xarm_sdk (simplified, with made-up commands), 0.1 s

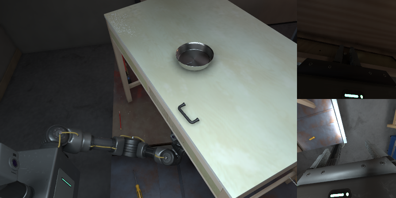R 417 -387 1469, 0 0 -100, 0 -100 0, 110. L 612 212 1513, -6 -3 100, -37 93 0, 20. Camera 515 -239 2244, -2 63 -78, 99 -8 -9
right.set_servo_cartesian([416.9, -386.8, 1469.3, -180.0, 0.0, 0.0])
right.set_gripper_position(850)
left.set_servo_cartesian([611.7, 212.3, 1512.7, 0.1, -3.7, 21.6])
left.set_gripper_position(153)

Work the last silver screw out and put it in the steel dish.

left.set_servo_cartesian([610.2, 211.8, 1512.7, 0.1, -3.8, 21.6])
